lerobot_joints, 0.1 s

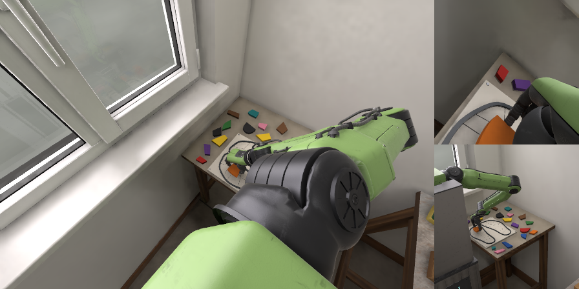R joints -54 67 120 -31 61, 266 -367 55, -3 -7 -100, 100 7 -3, 29, tips 16 16 124, 15 76 125, 6 44 70, -10 41 63. Torso joints 797. Base. Head -49 56. Camera 98 -55 741, 37 -43 -82, -75 -66 0
{"j1.pos": -54.3, "j2.pos": 66.9, "j3.pos": 120.1, "j4.pos": -30.9, "j5.pos": 61.3, "grip.pos": 30, "thumb_x.pos": 15.6, "thumb_y.pos": 16.3, "thumb_z.pos": 124.1, "index_x.pos": 15.4, "index_y.pos": 75.8, "index_z.pos": 125.2, "middle_x.pos": 6.4, "middle_y.pos": 43.9, "middle_z.pos": 70.4, "ring_x.pos": -10.1, "ring_y.pos": 40.6, "ring_z.pos": 62.7, "t1.pos": 797.1, "forward.pos": 0.0, "left.pos": 0.0, "turn_left.pos": 0.0, "pan.pos": -48.7, "tilt.pos": 55.5}

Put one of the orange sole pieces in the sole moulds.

{"j1.pos": -56.3, "j2.pos": 67.1, "j3.pos": 122.1, "j4.pos": -28.4, "j5.pos": 55.7, "grip.pos": 26, "thumb_x.pos": 15.8, "thumb_y.pos": 18.6, "thumb_z.pos": 124.0, "index_x.pos": 14.8, "index_y.pos": 73.1, "index_z.pos": 124.7, "middle_x.pos": 6.4, "middle_y.pos": 43.9, "middle_z.pos": 70.3, "ring_x.pos": -10.1, "ring_y.pos": 40.6, "ring_z.pos": 62.6, "t1.pos": 797.0, "forward.pos": 0.0, "left.pos": 0.0, "turn_left.pos": 0.0, "pan.pos": -48.7, "tilt.pos": 55.5}
